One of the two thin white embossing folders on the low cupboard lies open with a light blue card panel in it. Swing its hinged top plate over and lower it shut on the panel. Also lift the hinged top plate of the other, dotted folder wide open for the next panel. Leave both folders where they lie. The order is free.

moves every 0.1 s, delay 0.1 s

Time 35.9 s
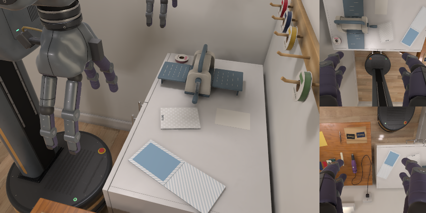C541 R463578348500600500526500597151t522413676i522587676m478587676r478413676e358497355 L503577471500600500474500403151t522588676i522412676m478412676r478588676e460528566

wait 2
R498500498
R495501495500501500500
R492502492500503500500e491505495
R489502489499504499500e488507493
R487503487499504499500e485509492
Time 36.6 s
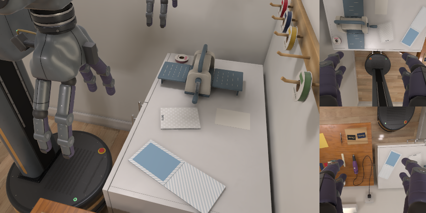C541 R461579346500600500529500596151t522413676i522587676m478587676r478413676e356498354 L503577471500600500474500403151t522588676i522412676m478412676r478588676e460528566

R485505485500504499500e484511491
R483508484500505500500e482514489
R482509484499506500500e481516488
R482511485499506499500e480518488
R482514486500506499500e479522487
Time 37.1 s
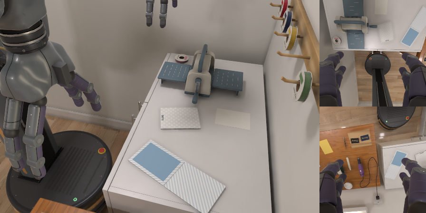C541 R452583337502600499538500593151t522413676i522587676m478587676r478413676e347505348 L503577471500600500474500403151t522588676i522412676m478412676r478588676e460528566

R482517488500505499500e481525487
R484519490500505499500e482527487
R487520494500505499500e485530486
R491522497499504499500e488532486
R495523501499503499500e491533487
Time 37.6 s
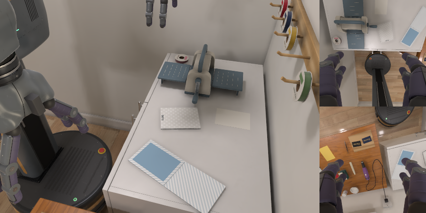C541 R444593332505600499547499588151t522413676i522587676m478587676r478413676e335520341 L503577471500600500474500403151t522588676i522412676m478412676r478588676e460528566

R498523505499503498500e494537487
R502522509499502498500e497536488
R506521511499501497500e502536489
R510519515499501497500e505538489
R514516518498500497500e509536490
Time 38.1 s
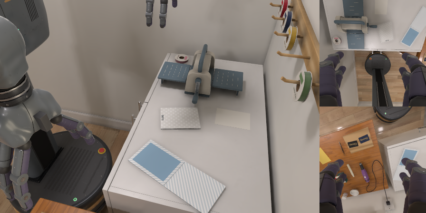C541 R445605336510599497550498587151t522413676i522587676m478587676r478413676e332539334 L503577471500600500474500403151t522588676i522412676m478412676r478588676e460528566

R516514520498499496500e511533492
R518512522497498496500e514530494
R520508523497498495500
R519506523497498495500
R520502523497498495500e519522496
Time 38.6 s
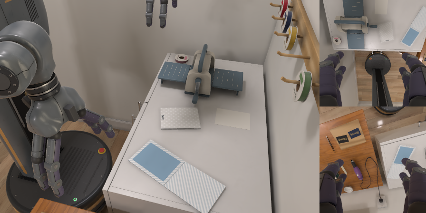C541 R455612347517598493548498588151t522413676i522587676m478587676r478413676e339557330 L503577471500600500474500403151t522588676i522412676m478412676r478588676e460528566

R519501523497498495500e520519497
R518499522497498495500e518514498
R516497520497498495500e516511499
R514497518497498496500e515508499
R512497515498498496500
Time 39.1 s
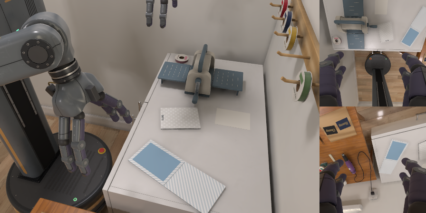C541 R465611358526596487544500590151t522413676i522587676m478587676r478413676e350566329 L503577471500600500474500403151t522588676i522412676m478412676r478588676e460528566

R510496512498499497500
R507497510499499498500
R504499506499499498500
hold
R500500501
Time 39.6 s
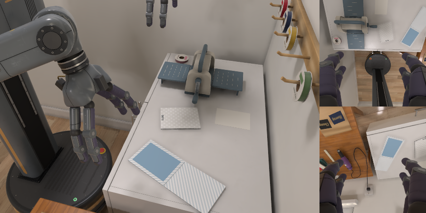C541 R470610364531594485542500591151t522413676i522587676m478587676r478413676e355569329 L503577471500600500474500403151t522588676i522412676m478412676r478588676e460528566

hold
hold
hold
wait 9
R506504498502502500500t500508500i500492500m500492500r500508500 L500507493499495503500t500492500i500508500m500509500r500491500
R513510495504505501500t500512500i500488500m500488500r500512500 L500515485498490506500t500488500i500512500m500512500r500488500
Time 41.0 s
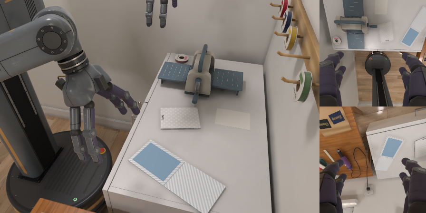C541 R470610364531594485542500591151t522413676i522587676m478587676r478413676e355569329 L503577471500600500474500403151t522588676i522412676m478412676r478588676e460528566

R520516493504506501500t500511500i500489500m500489500r500511500 L501524476498488507500t500489500i500511500m500511500r500489500
R525519491504505501500t500508500i500489500m500489500r500511500 L502529470498488507500t500492500i500511500m500511500r500489500
R526520491504505501500t500505500i500489500m500489500r500511500 L500531468498488506500t500495500i500511500m500511500r500489500
R526519491504505500500t500505500i500489500m500489500r500511500 L499530468497487506500t500495500i500511500m500511500r500489500
R526518492504506500500t500506500i500489500m500489500r500511500 L499530469497487506500t500494500i500511500m500511500r500489500e511511478
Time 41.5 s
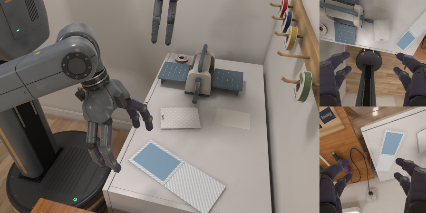C541 R480618360528596490551494586121t522428676i522569676m478569676r478431676e365577330 L503590457488599496495495400122t522572676i522431676m478431676r478569676e466533557

R526518492504506500500t500507500i500489500m500489500r500511500 L500531469497488506500t500493500i500511500m500511500r500489500e510512479
R526519492503505500500t500508500i500489500m500489500r500511500 L500531468497488506500t500492500i500511500m500511500r500489500e509515480
R526520491503505500500t500509500i500489500m500489500r500511500 L500531469497488507500t500491500i500511500m500511500r500489500e508517481
R526519491504506500500t500509500i500489497m500489497r500511497 L500530469497488507500t500491500i500511500m500511500r500489500
R526519491504506500500t500509500i500488491m500488491r500512491 L500531469497488506500t500491500i500505500m500505500r500495500
